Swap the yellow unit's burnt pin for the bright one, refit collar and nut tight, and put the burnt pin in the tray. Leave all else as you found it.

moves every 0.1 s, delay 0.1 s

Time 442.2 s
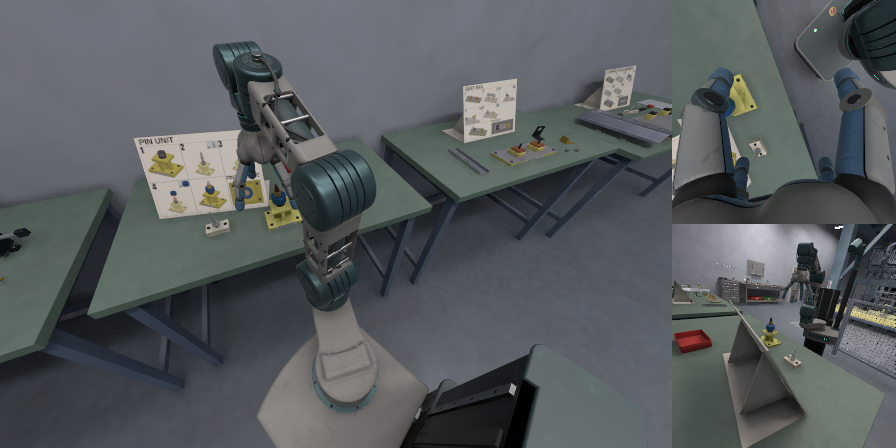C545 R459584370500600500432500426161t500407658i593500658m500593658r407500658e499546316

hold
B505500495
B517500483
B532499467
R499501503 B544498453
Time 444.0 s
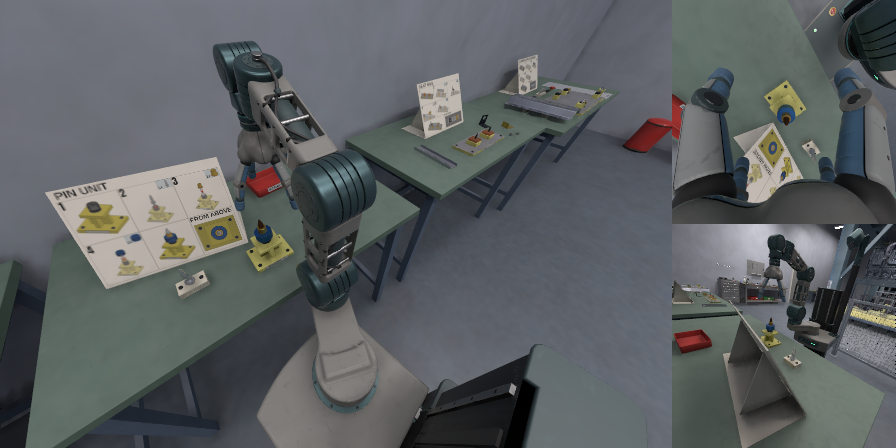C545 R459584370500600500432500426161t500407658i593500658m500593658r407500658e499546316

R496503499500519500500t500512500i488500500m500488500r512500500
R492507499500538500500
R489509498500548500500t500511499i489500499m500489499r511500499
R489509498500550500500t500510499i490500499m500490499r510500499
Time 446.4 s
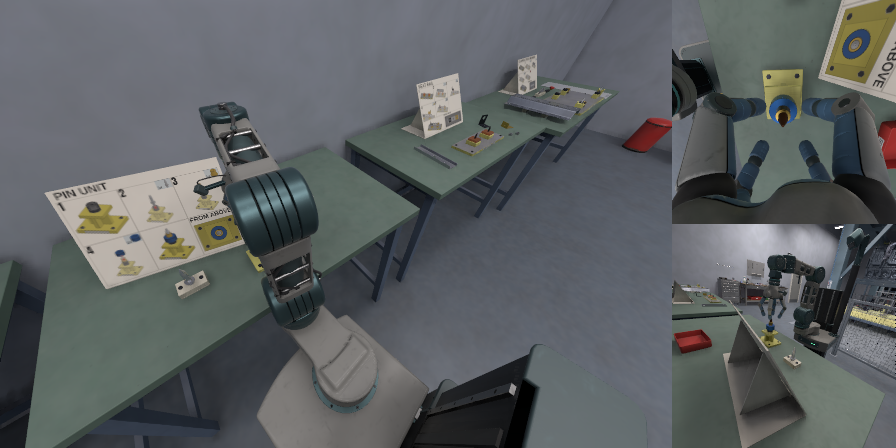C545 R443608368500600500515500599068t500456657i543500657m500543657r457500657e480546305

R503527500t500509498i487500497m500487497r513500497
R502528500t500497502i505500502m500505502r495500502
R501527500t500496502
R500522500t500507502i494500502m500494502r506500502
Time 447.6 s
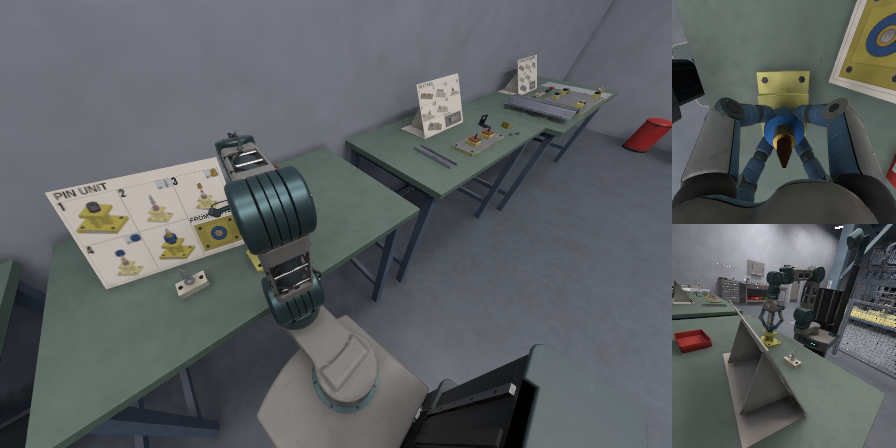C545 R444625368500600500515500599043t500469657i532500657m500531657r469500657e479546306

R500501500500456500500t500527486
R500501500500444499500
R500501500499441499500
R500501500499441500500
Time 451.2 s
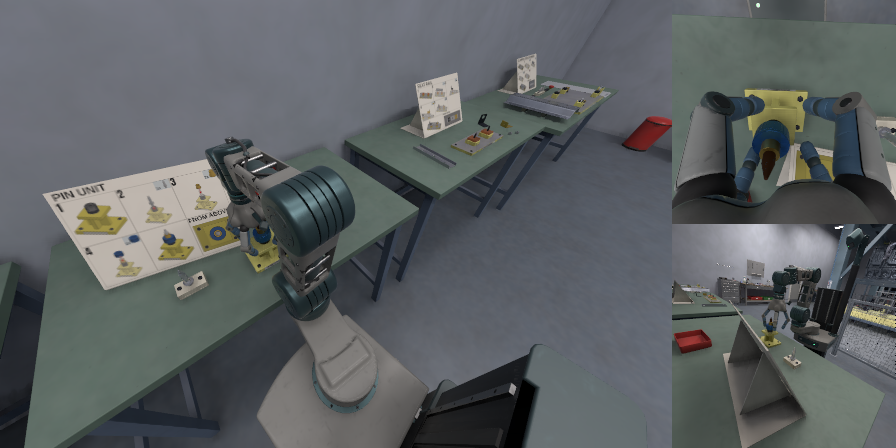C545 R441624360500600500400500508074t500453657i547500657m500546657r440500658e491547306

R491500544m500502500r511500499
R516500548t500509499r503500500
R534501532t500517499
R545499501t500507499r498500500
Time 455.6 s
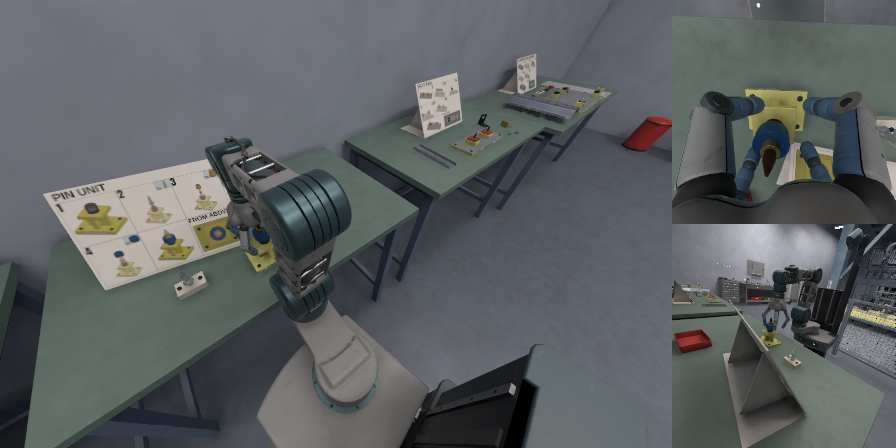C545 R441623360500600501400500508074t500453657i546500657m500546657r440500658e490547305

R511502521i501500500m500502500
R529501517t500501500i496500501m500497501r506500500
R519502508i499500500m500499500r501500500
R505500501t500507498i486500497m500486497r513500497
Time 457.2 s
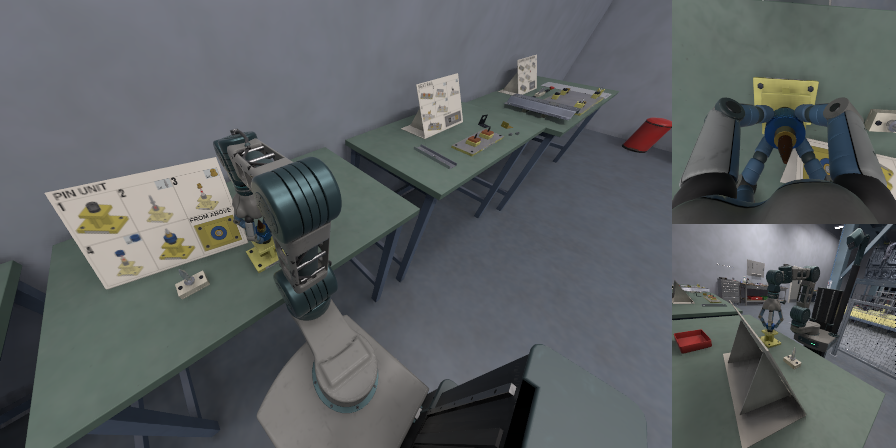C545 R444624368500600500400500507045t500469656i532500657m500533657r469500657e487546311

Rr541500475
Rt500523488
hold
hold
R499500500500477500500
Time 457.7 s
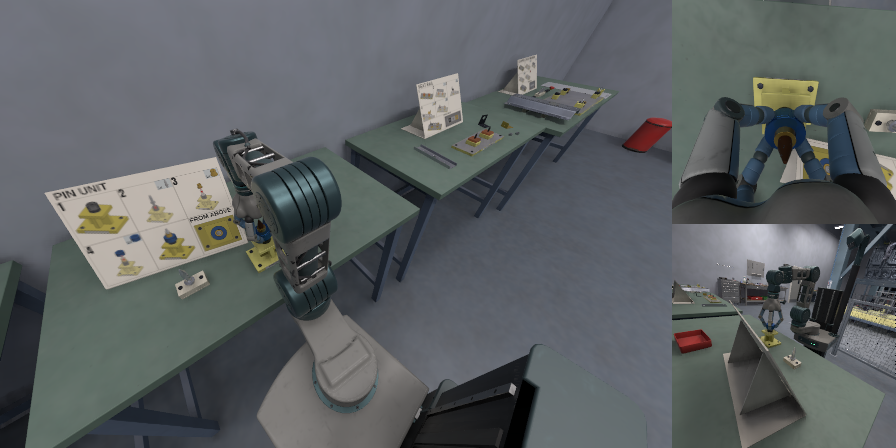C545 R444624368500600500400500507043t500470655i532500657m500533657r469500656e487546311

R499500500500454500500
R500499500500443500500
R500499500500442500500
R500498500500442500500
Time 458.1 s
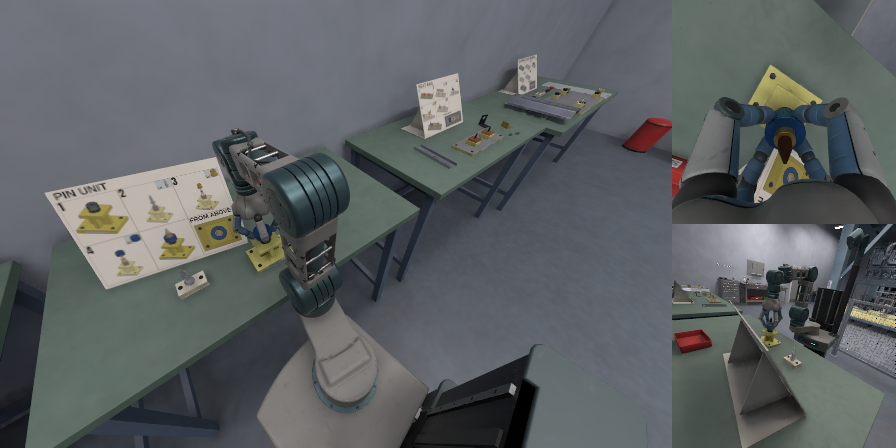C545 R444624368500600500415500447043t500470655i532500657m500532657r469500656e490546314

R500498500500443501500
R500497500500443500500t500522489i458499474r541499474
R500497500500446500500i458499474r541499474
R500498499500466500500i458499474m500457473r541499474
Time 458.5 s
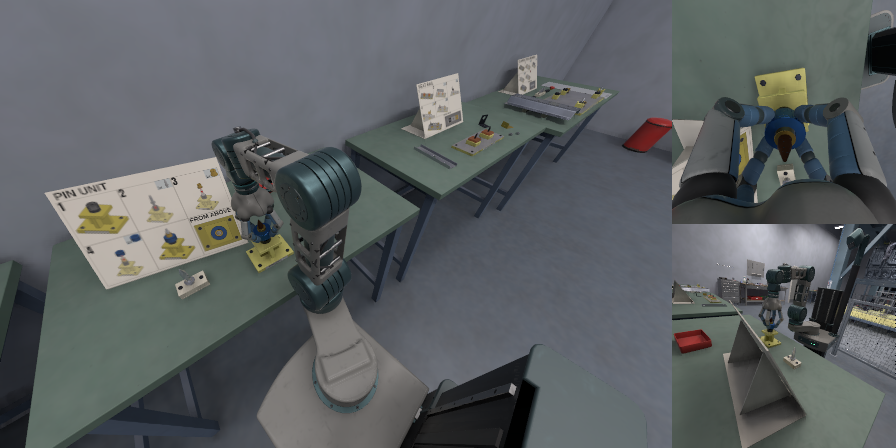C545 R444623368500600500481500402043t500470655i532500657m500532657r469500656e494546317

R500499499500487500500i458499474r541499474
Ri458498474r541498474
Ri458498474r541498474
Ri458498474r541498474
R501494500500501500500t500522490i458498474r541498475
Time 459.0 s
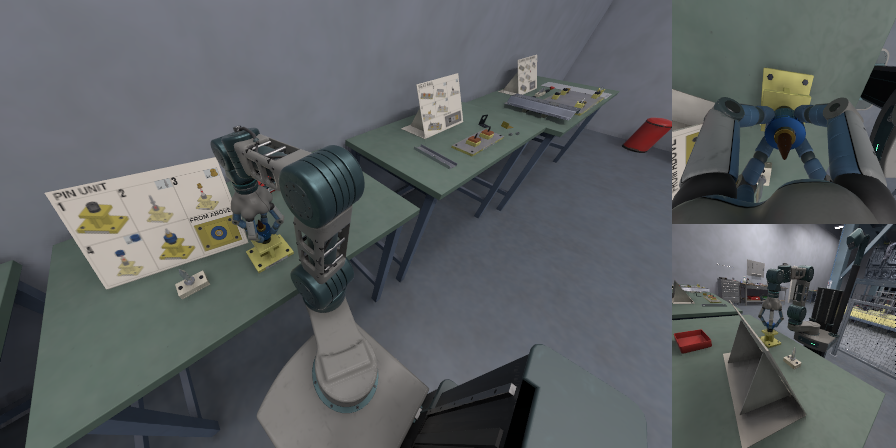C545 R444623368500600500502500400043t500470655i532500657m500532657r469500656e495546318

R501484500500502500500i458498474r541498475
R500472500500505500500t500521490i458498474r541498474
R500462500500506500500i458498474r541498474
R502459502500507500500i458498474r541498474
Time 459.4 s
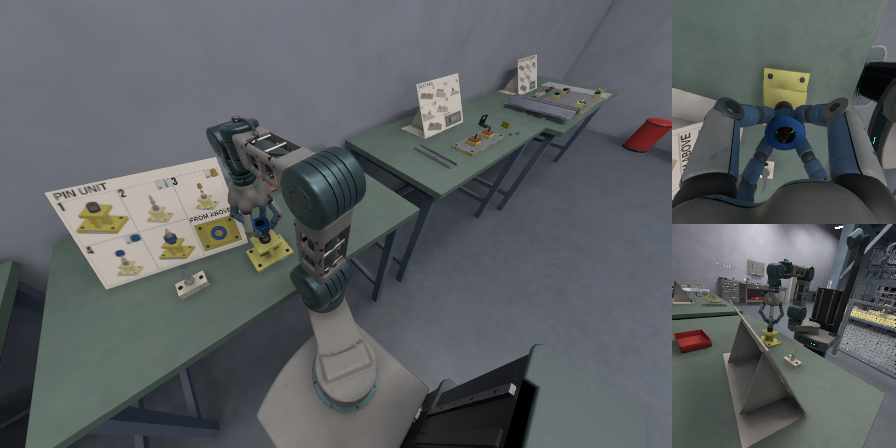C545 R444614368500600500497500400044t500470655i532500657m500532657r469500656e496546317

R507463506500508500500i458498474r541498474
R516474513499508500500i458498474r541498474
R527489522499508500500i458497474r541497474
R533508527500509500500i458497474r541497474
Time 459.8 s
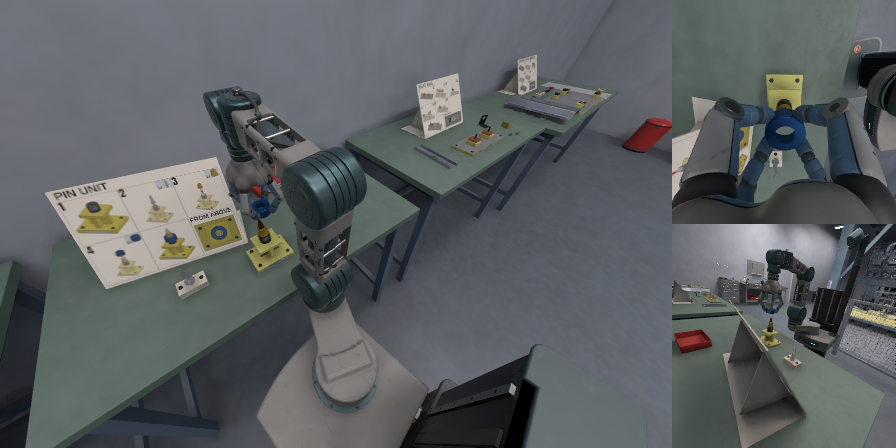C545 R449601371500600500487500401043t500470655i532500657m500532657r469500656e496546318

R532526526500509500500i458497474r541497474
R527538521500509500500i458497473r541497474
R523544518500509500500i458497473r541497474
R521547516500509500500i458497473r541497474
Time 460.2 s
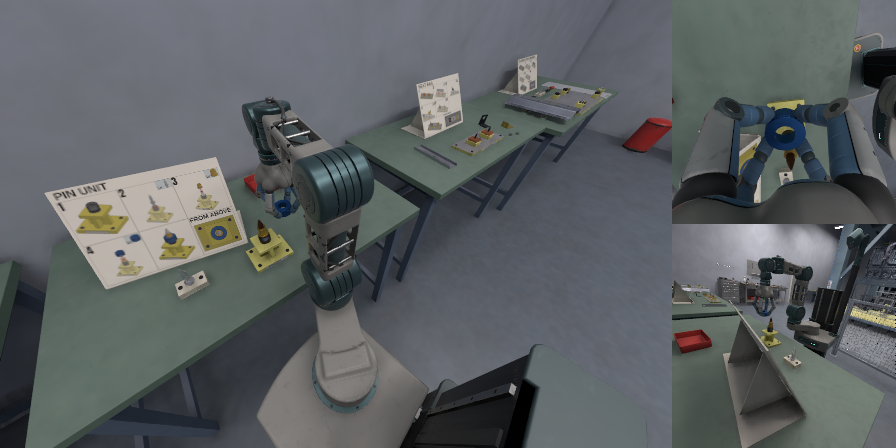C545 R461612381500600500474500403043t500470655i532500657m500532657r469500656e499546320

R521548516501509500500i458497474r541497474
R519548515501509500500t500521491i458497474r541497474
R517548513501509500500i458497474r541497474
R512544509501508500500i458497474r541497474
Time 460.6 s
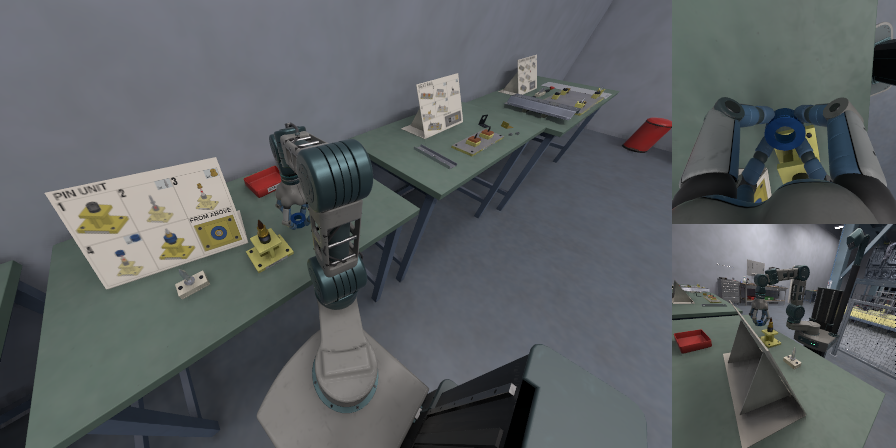C545 R469632388500600499462499408044t500470655i532500657m500532657r469500656e499545325

R506536504501506500500i458497474r541497474
R501527501501504500500t500511496i477498490m500476490r523498490
R499518500t500500499i499500500m500501500r500500499
R500510500t500498500i502500500m500502500r498500500
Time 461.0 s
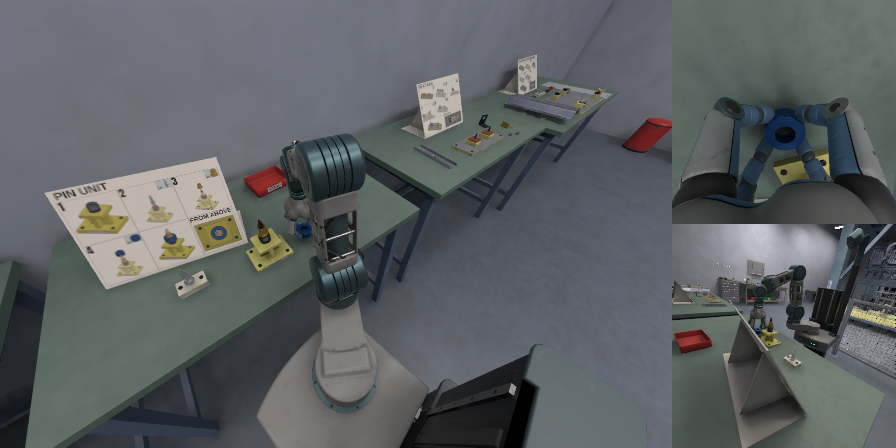C545 R472647389500600500454499411044t500469656i532500657m500533657r469500656e498546332

Rt500496500i504500500m500504500r496500500
Rt500494501i506500500m500505500r494500501
Rt500493501i507500500m500506500r493500500
Rt500495501i504500500m500504500
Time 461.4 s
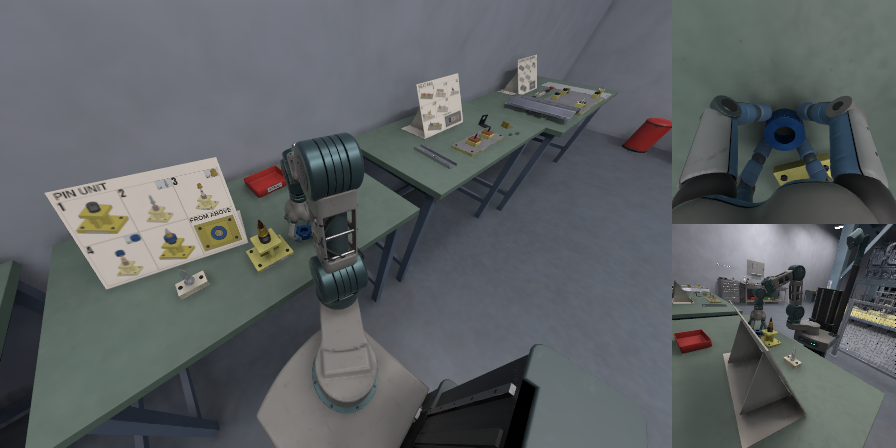C545 R472648390500600500454500411055t500464656i537500657m500538657r464500657e497546333

R500498500t500497501i502500500r497500500
R500490500
R499479499t500504501i495500500m500494500r505500501
R496467497t500511500i489500500m500488500r511500500
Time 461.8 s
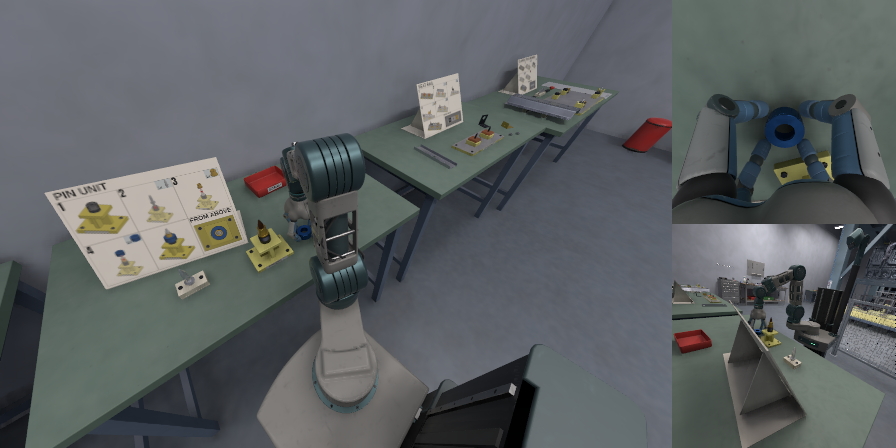C545 R472646389500600500454500411062t500460657i540500657m500541657r460500657e498546332

R492458494t500508500i493500500m500492500r508500500
R486454490t500508497i488500496m500488496r512500496
R481453485t500503500i497500500m500497500r503500500
R478453483t500508497i488500496m500488496r512500496
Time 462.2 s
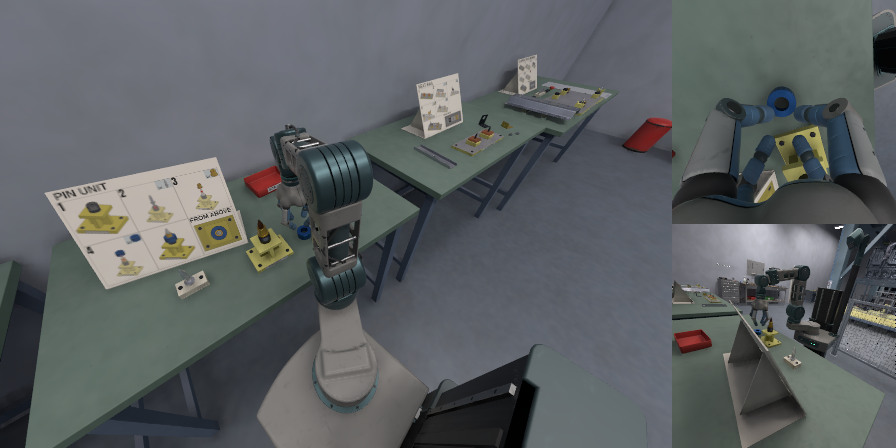C545 R467628386499600501454500411039t500471656i529500656m500528656r471500656e499545324

R477453482t500515494i477500490m500477490r522500490
R475455481t500502499i497500499m500497499r503500499
R472460478t500493503i509500504m500510504r491500504
R467474474t500490505i515500507
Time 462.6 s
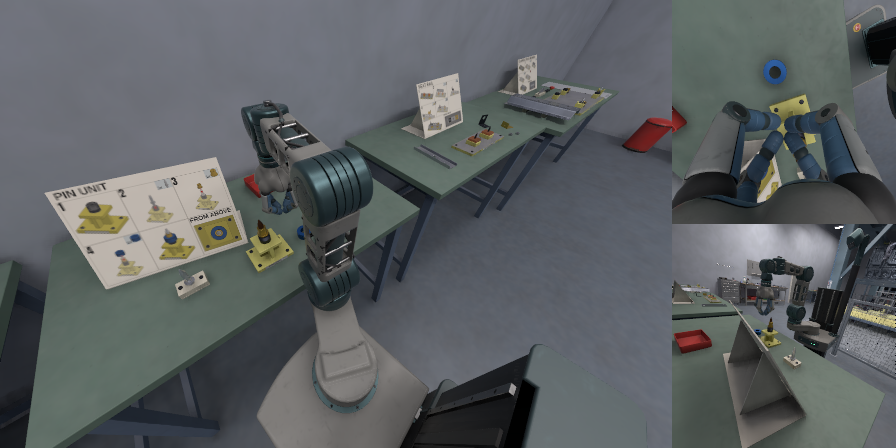C545 R458609379499600501454501411018t500479653i516500652m500516652r483500652e498546318

R464491472r491500504
R471510477e488500493
R482523485
R492530494
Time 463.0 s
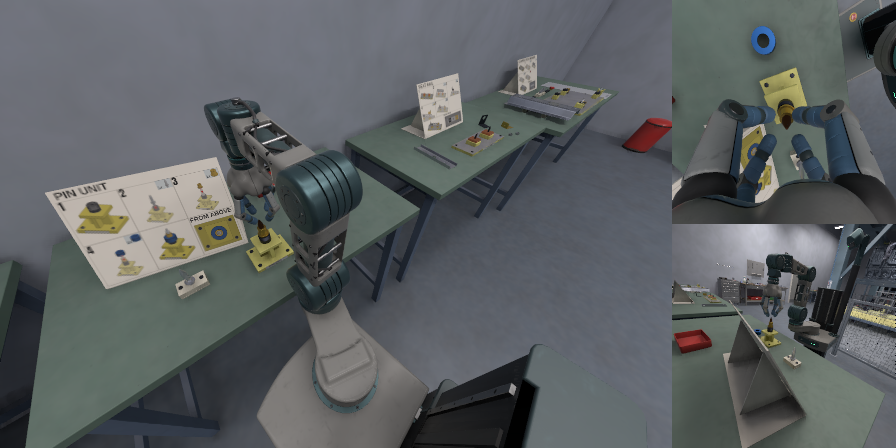C545 R445608369500600500454500411039t500471657i528500657m500529657r472500657e494546315

R497531498t500506500i494500500m500495500r505500500
R500525500t500512500i488500500m500489500r511500500
R501517500t500512500i488500500m500489500r511500500
R501509500t500501500i498500500m500497500r503500500
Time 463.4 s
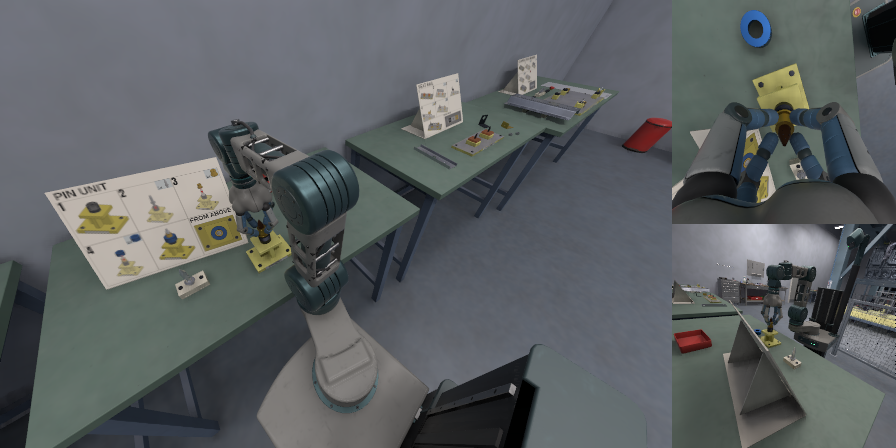C545 R444619367500600500454500411025t500479658i522500658m500523657r478500657e493546315

Rt500507496i488500493m500488494r511500494
Rt500517489i472500482m500472483r527500483
Rt500526482i461500470m500461471r539500471
Rt500525483m500462471
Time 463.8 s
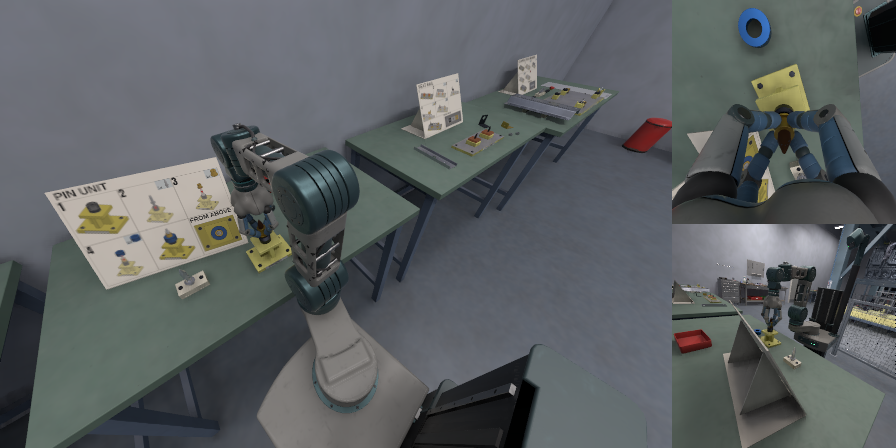C545 R444621367500600500454500411019t500482656i519500656m500520657r481500656e493546315

Rt500524484i462500471m500462471
Rt500524485
R499499500
hold
hold
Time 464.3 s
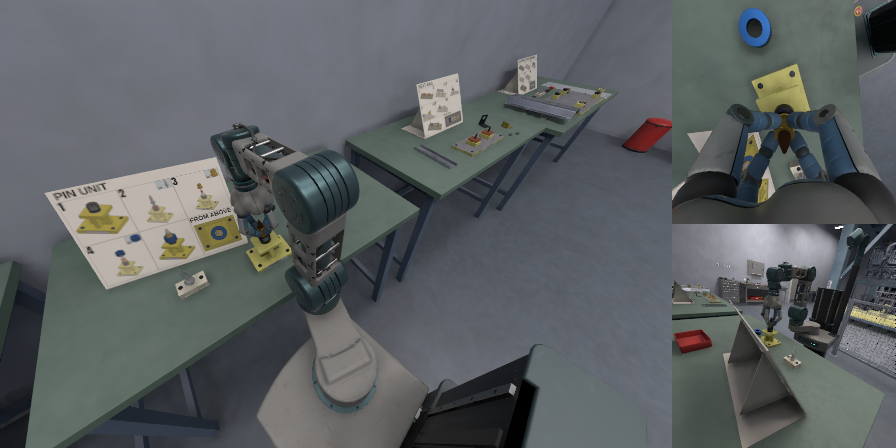C545 R444621368500600500454500411018t500482655i518500656m500520656r481500656e493546315

hold
R500489500
R500478500
R500466500
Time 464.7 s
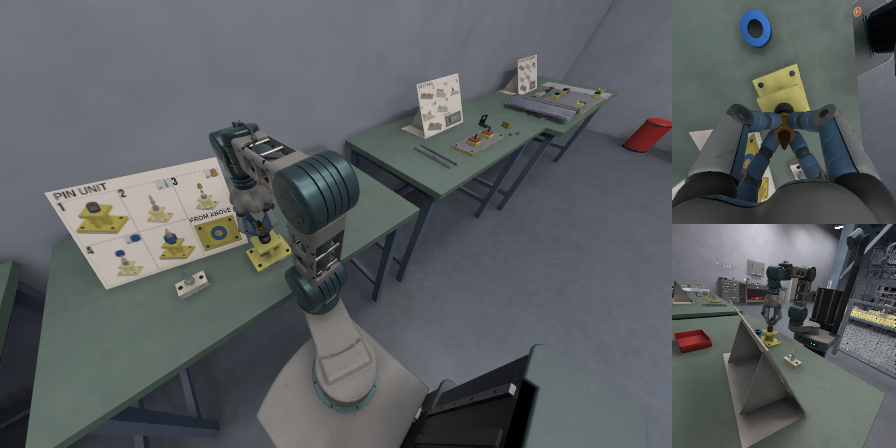C545 R444618368500600500454500411018t500482655i518500656m500520656r481500656e493546315

R500461501
R499463508
R499471517
R498486531
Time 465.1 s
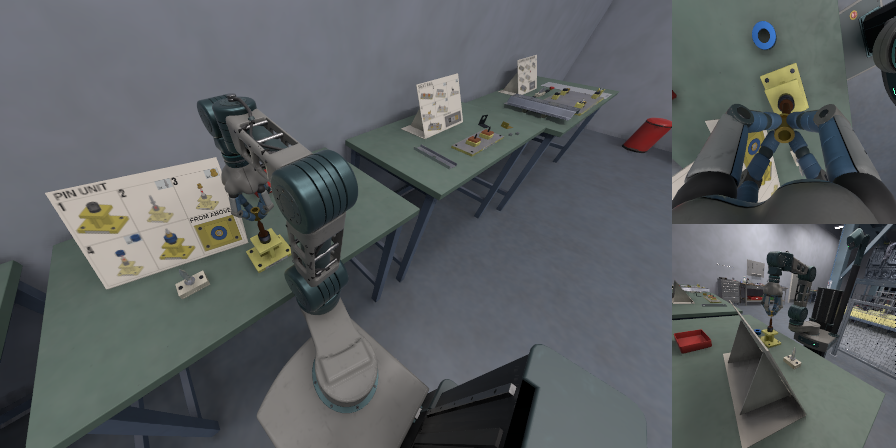C545 R444603370499600501455500411018t500482655i518500656m500520656r481500656e493546316

R497501542
R497520544
R497534538
R498543531
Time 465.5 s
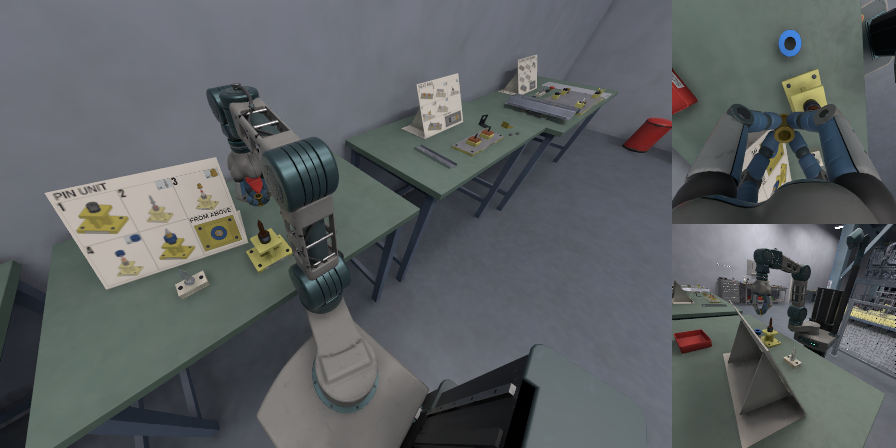C545 R442606385500600499455500411018t500482655i518500656m500520656r481500656e486546327

R498546528t500523486m500462471r538500471
R498548527
R499548526
R499547523
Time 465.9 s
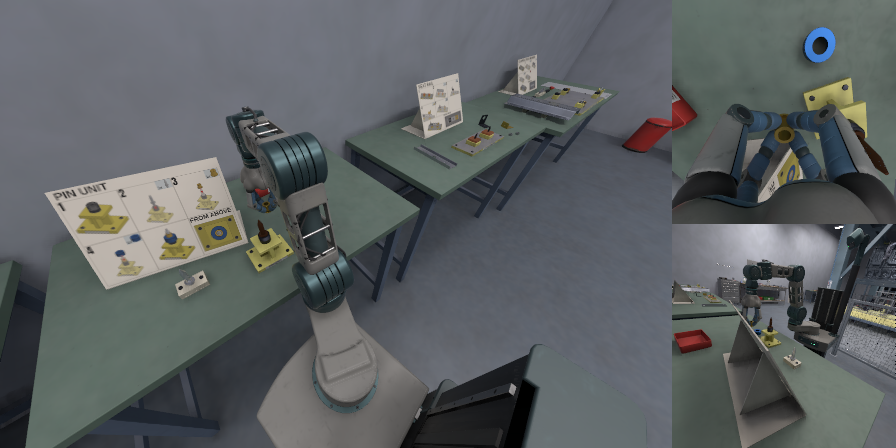C545 R441625397500600499454499411018t500482655i518500656m500519656r481500656e482548337

R499546518
R499540510
R500532504t500518490i470500480m500469479r530500480
R500522500t500506497i489500494m500489494r511500494
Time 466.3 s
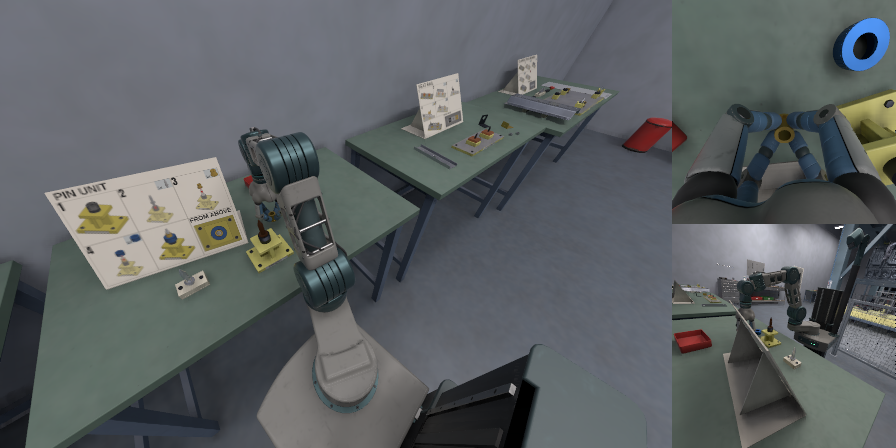C545 R441642404500600499454499411018t500482655i518500656m500520656r481500656e478552346

R501514499t500499500i501500500m500501500r499500500
Rt500497500i503500500m500503500r497500500
R500502500t500495500i505500500m500505500r495500500
Rt500492501i508500500m500507500r493500500
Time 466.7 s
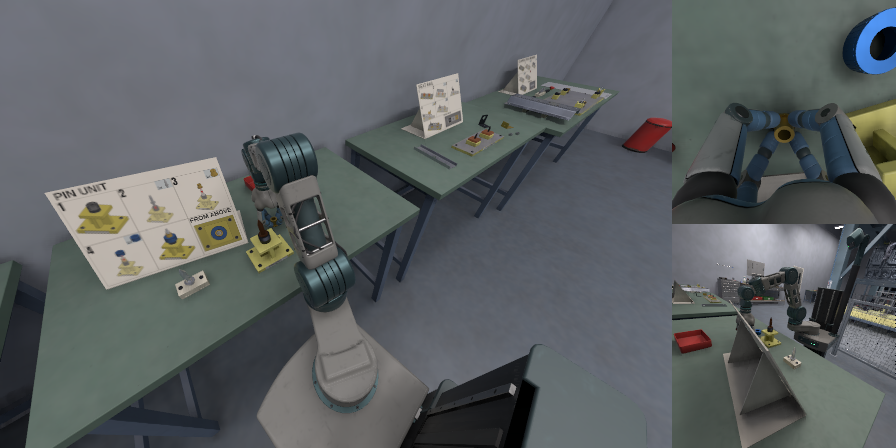C545 R441647404500600500454500411024t500479656i521500657m500523657r478500656e477553348

Rr494500501
Ri505500501m500504501
R500494500t500498501
R500485500
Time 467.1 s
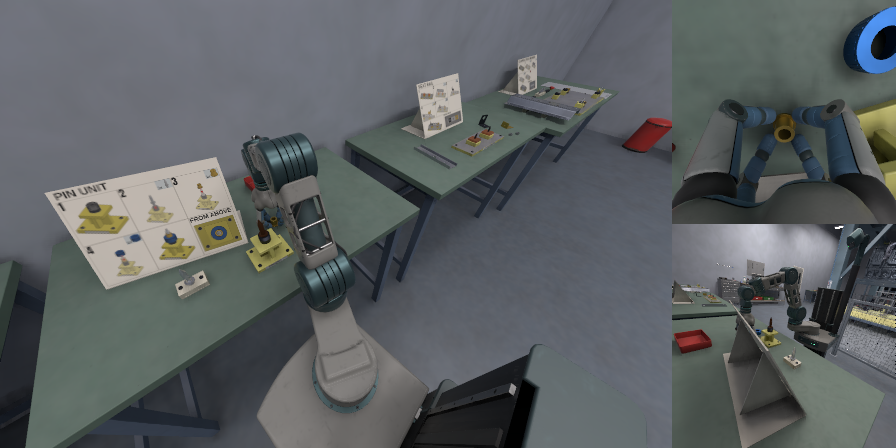C545 R441647403500600500454500411038t500472657i528500657m500529657r472500657e477553348

R501473498t500501500i496500499m500496499r504500499
R501463494t500511495i482500492m500482492r518500492
R501456487t500504499i494500498m500494498r506500498
R501454478t500511495i484500492m500483492r516500492
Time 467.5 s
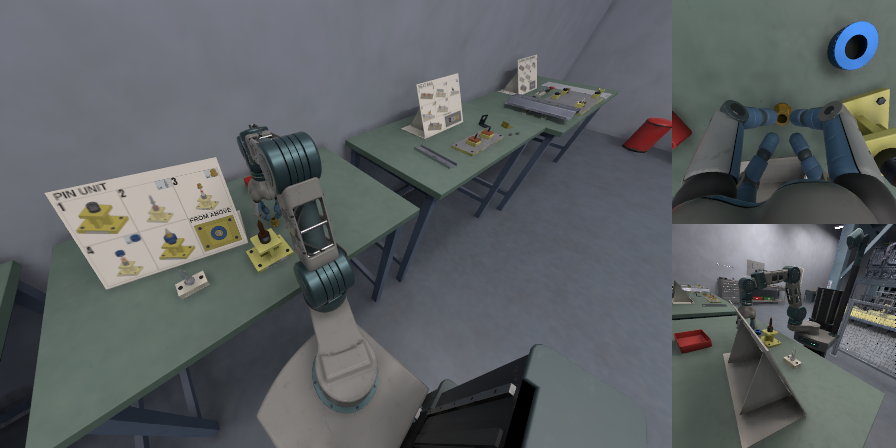C545 R441635402499600501454500411024t500477655i520500654m500520654r481500654e479551344

R502454472t500498502i502500502m500502502r498500502
R502455471t500506497i490500496m500490496r510500496
R502456469t500496503i505500504m500505504r495500504
R502458467t500495503i510500505m500510505r489500505
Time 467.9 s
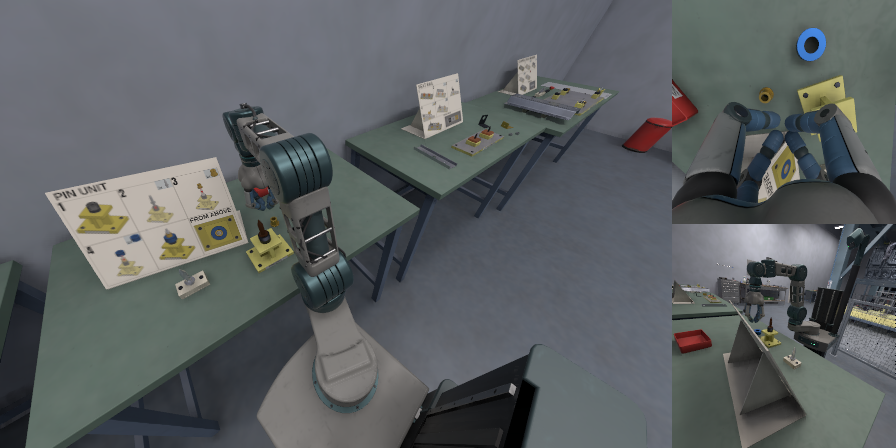C545 R442616391499600501454500411013t500481654i513500652m500513652r487500652e484547333

R503466462
R503480455
R503498457
R502514468499500499500
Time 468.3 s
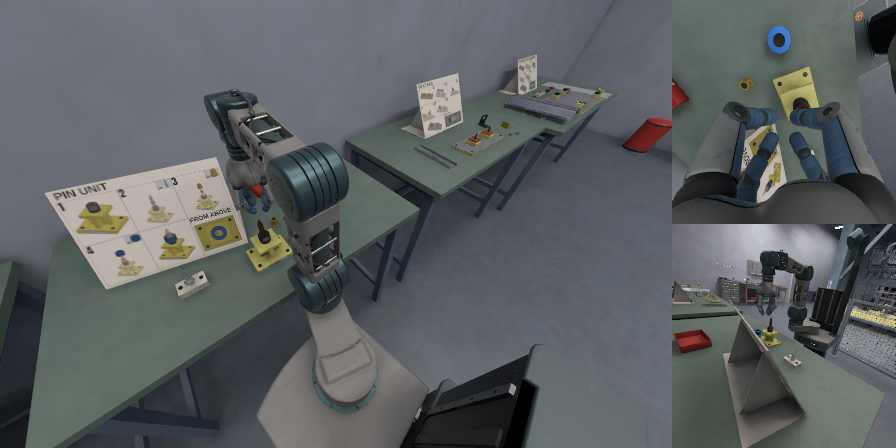C545 R443604374499600501454500411030t500475657i524500657m500524657r476500657e490545321

R501526482t500505500i495500500m500495500r504500500
R500531492i495500500
R500527498t500505500i495500500m500495500r505500500
R500520500t500505500i495500500m500495500r505500500
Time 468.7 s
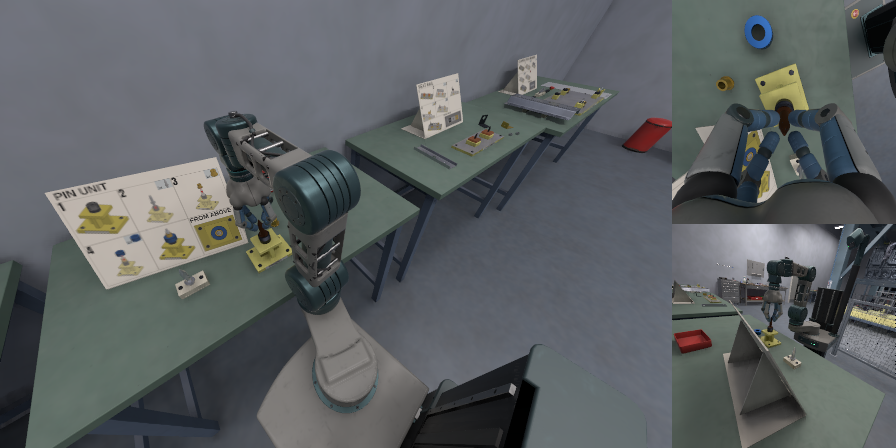C545 R444615368500600500454500411022t500480657i521500657m500521658r478500657e494546315

R501513500t500505500i495500500m500495500r505500500
Rt500505500i495500500m500495500r505500500
Rt500505500i495500500m500495500r505500500
Rt500500499i495500500m500500499r499500500
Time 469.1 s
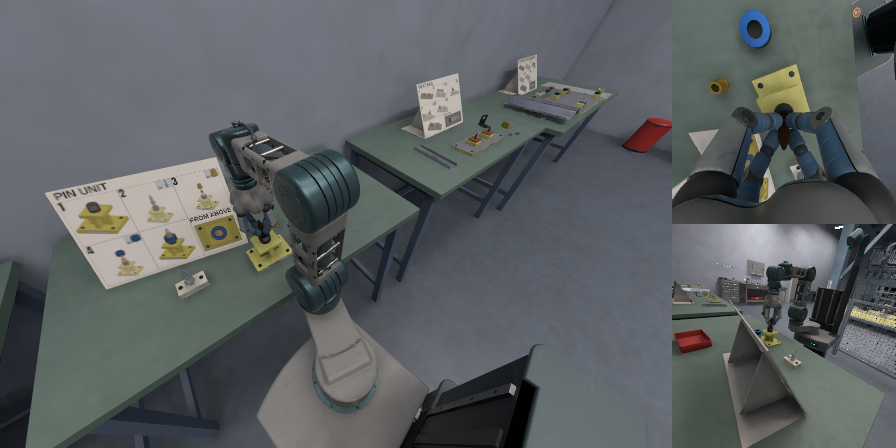C545 R444619368500600500454500411013t500484658i516500658m500517658r483500658e493546316

Rt500511494i484500491m500483490r516500491
R500499500t500521486i469500478m500467477r532500478
R499490500t500523486i468500476m500465476r535500476
R499480500t500519488i472500479m500469479r531500479
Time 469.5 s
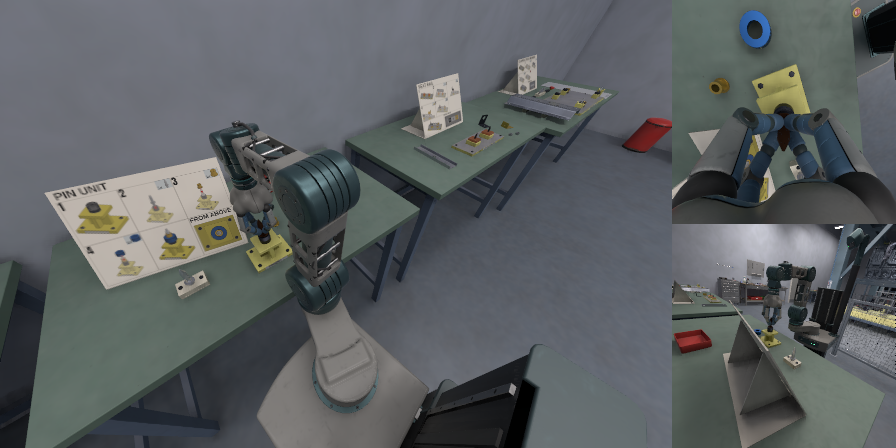C545 R444619367500600500454500411009t500487656i513500657m500515657r484500657e494546316

R495472500t500519489i472500480
R489470499
R475479497t500520488i470500479m500467478r533500478
R462493496t500523485i467500474m500464473r536500473
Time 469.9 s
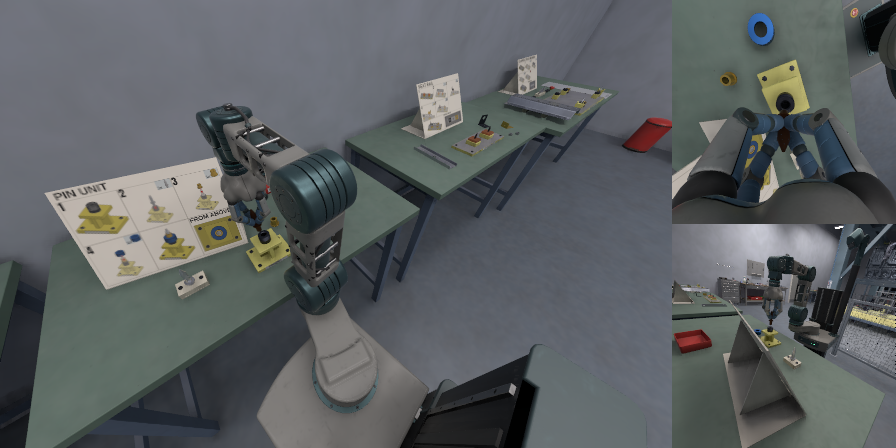C545 R441608367500600500454500411009t500487656i513500657m500515657r484500657e492546316

R455511496t500525483i464500470m500461469r539500469
R456524496t500526482i462500468m499459467r541500467
R461534497i462500469
R466540497m499459467
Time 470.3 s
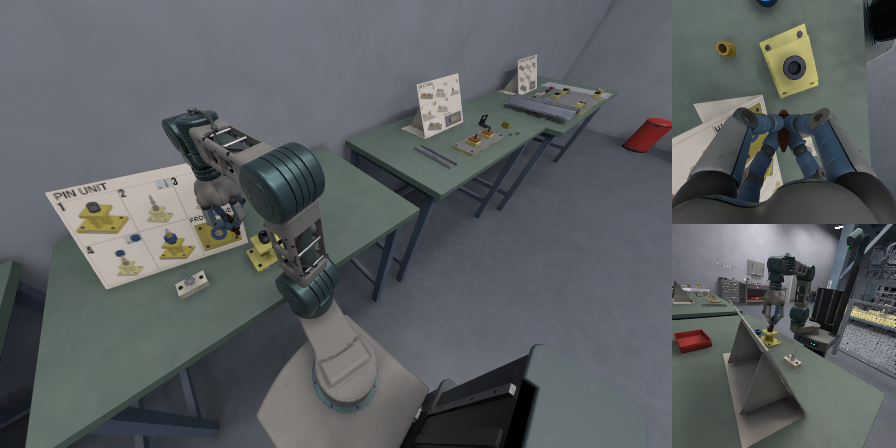C545 R423613366501600500454500411009t500487656i512500656m500515657r485500657e481546320

R472543497
R478542497
R488537499
R496530500
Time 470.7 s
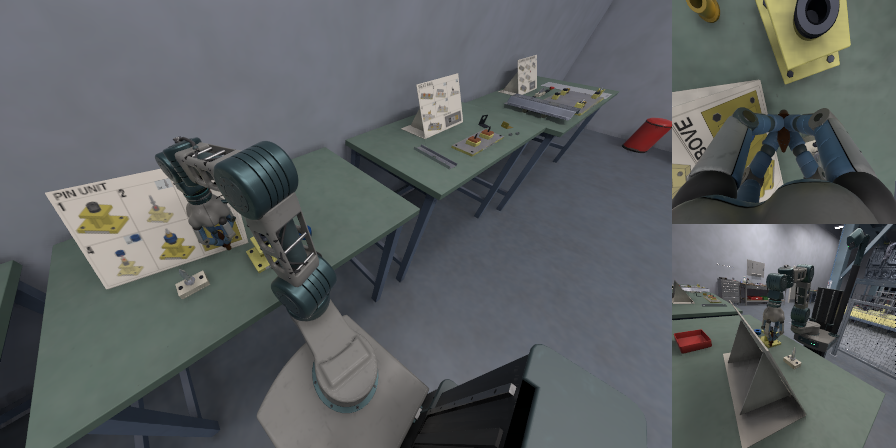C545 R412631365501600500454500411009t500487656i512500656m500515657r485500657e470547325

R500521500
R501514500t500520488i470500478m499467477r533500477
R501507500t500507497i489500494m500488494r512500494
Rt500499500i501500500m500501500r499500500
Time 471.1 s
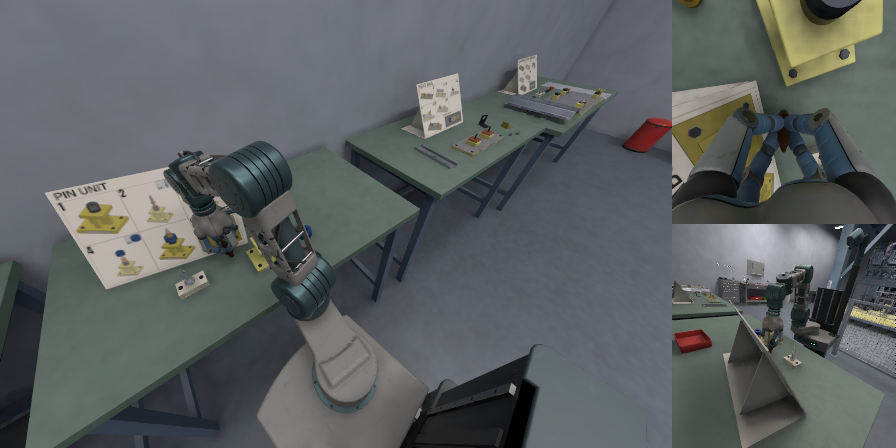C545 R412639365500600500454500411009t500487656i513500656m500515657r484500657e467548327

Rt500497500i503500500m500503500r497500500
Rt500495500i505500500m500505500r495500500
Rt500490500i511500500m500509500r491500500
Rt500491501r493500500
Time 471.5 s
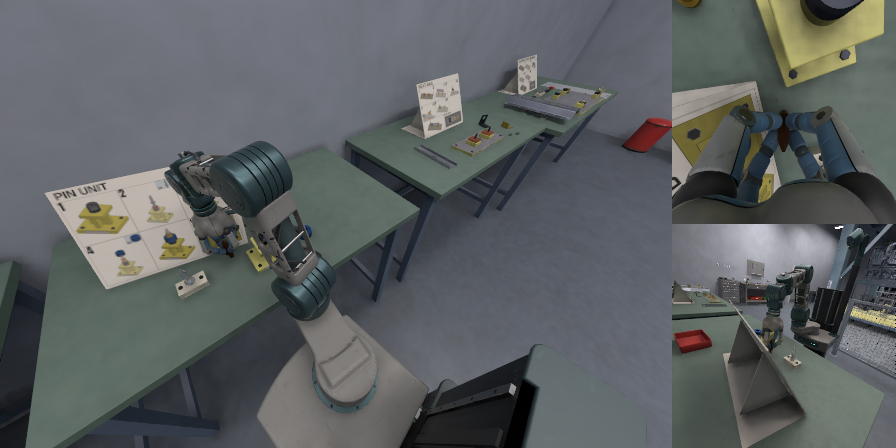C545 R412639365500600500454500411018t500482656i517500657m500519657r480500657e467548326

Ri506500500m500505500r496500500
Rt500498501m500501500
hold
hold
R500489500
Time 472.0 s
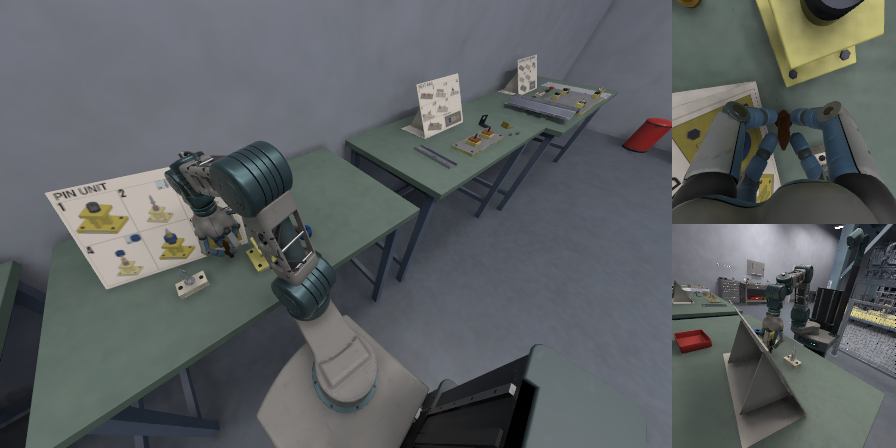C545 R412639365500600500454500411031t500475658i525500657m500525657r475500657e467548327

R500476500
R500464499
R498459498
R493463491
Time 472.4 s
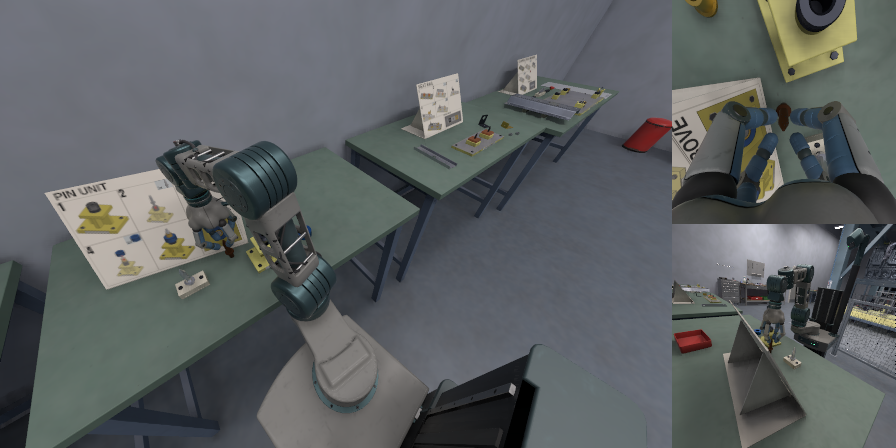C545 R412628364500600500454500411031t500475658i525500657m500525657r475500657e470547325

R486472482
R477485469
R470494459
R467499454
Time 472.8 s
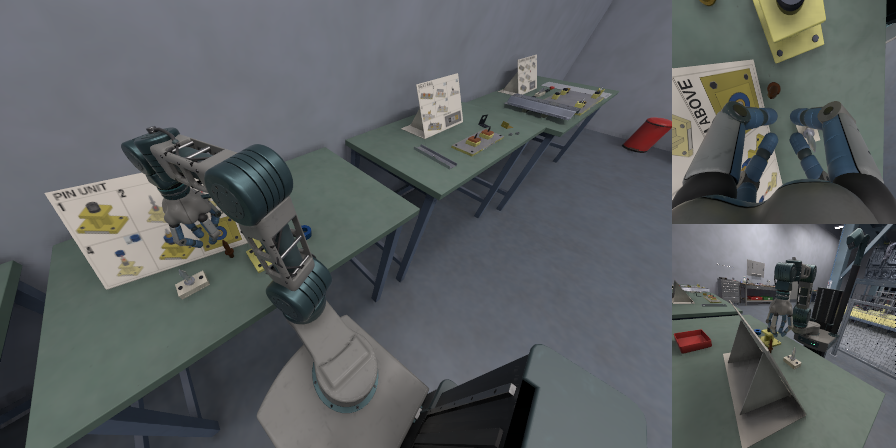C545 R405618355500600500454500411031t500475658i525500657m500525657r475500657e468547321

R467501456
R474505465
R481508475
R490513486
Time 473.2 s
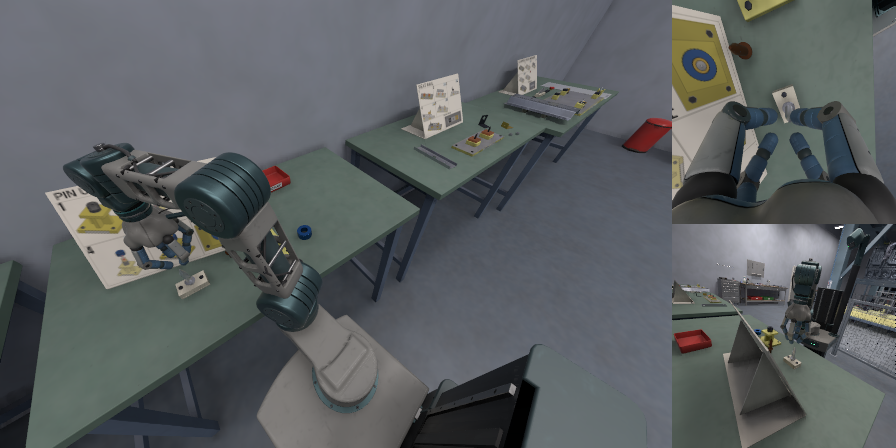C545 R393619339500600500454501411031t500475658i525500657m500525657r475500657e461547315

R497517495
R500512500
hold
hold
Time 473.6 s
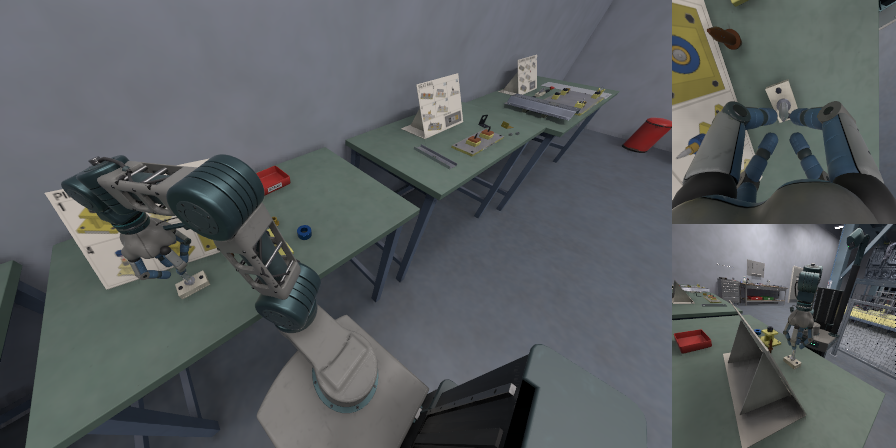C545 R391624336500600500454500411031t500475658i525500657m500525657r475500657e459548314

R501509501
R502519501t500505500i496500501m500495500r505500500
R502525500
R502525500t500506500i496500500m500495500
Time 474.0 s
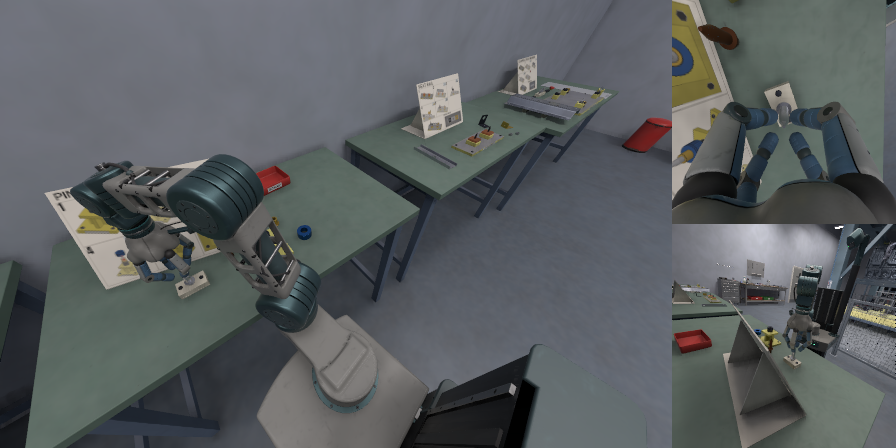C545 R391630337500600500454500411027t500477658i523500657m500523657r477500657e458548315

R501521500t500506500i494500500m500495500r505500500
R500514500t500506500i494500500m500495500r505500500
R500507500t500506500i495500500m500495500r505500500
Rt500506500i494500500m500495500r505500500
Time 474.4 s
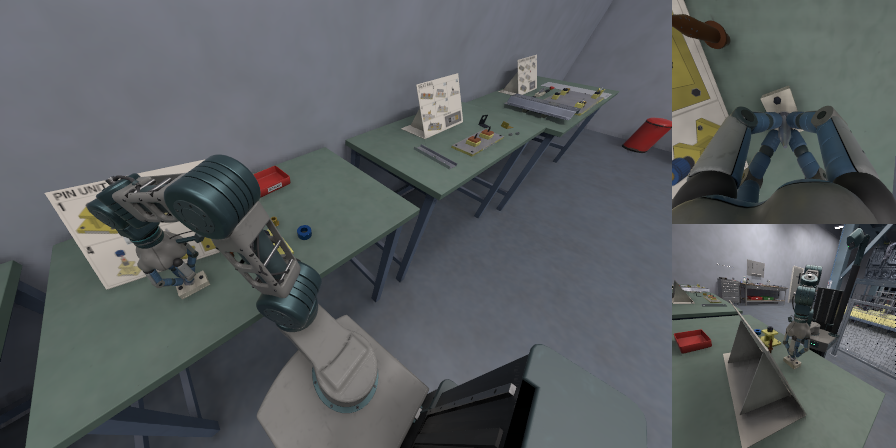C545 R392637337500600500454500411014t500484658i517500658m500517658r482500657e457548316

Rt500500499i499500499m500500499r502500500
Rt500512493i483500490m500482490r516500491
Rt500522485i468500477m500467477r531500478
Rt500529479i459500466m500458466r541500466
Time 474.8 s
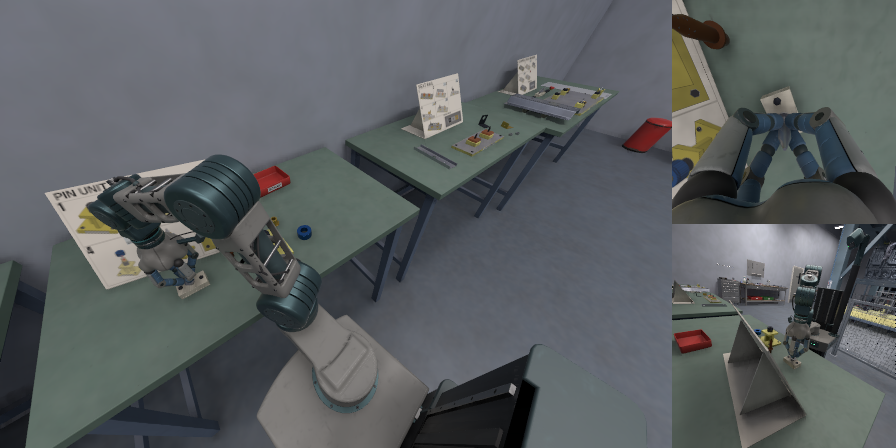C545 R392638337500600500454500411011t500486657i514500657m500516657r485500657e457548316

R500498500t500528481i460500468m500459467r539500468
R500489500
R501478500
R505469503
